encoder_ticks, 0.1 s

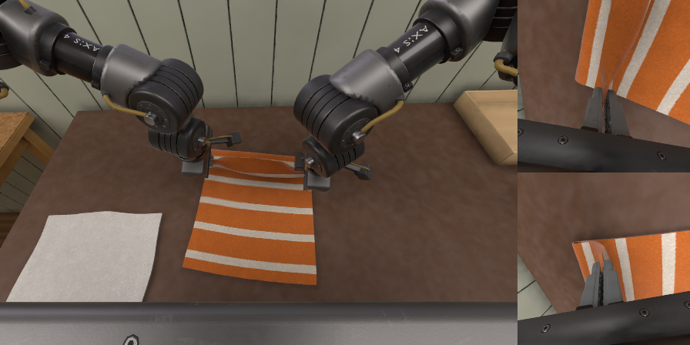R joints 109 7 -121 132 -71 -23 127, 450 -124 77, 41 -3 -91, -91 8 -41, 3. L joints 103 16 -115 126 -71 -26 -77, 488 127 71, 41 -4 -91, -91 7 -42, 6. Torso joints 678. Base. Head 0 56. Camera 121 -1 562, 56 0 -83, 0 -100 0
3288,2126,676,3549,1242,1785,3495,3,3221,2232,740,3477,1245,1755,1175,6,678,0,0,2048,2047,2686

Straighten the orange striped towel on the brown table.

3263,2073,640,3573,1225,1728,3579,1,3196,2212,717,3502,1232,1703,1224,7,679,0,0,2048,2047,2685
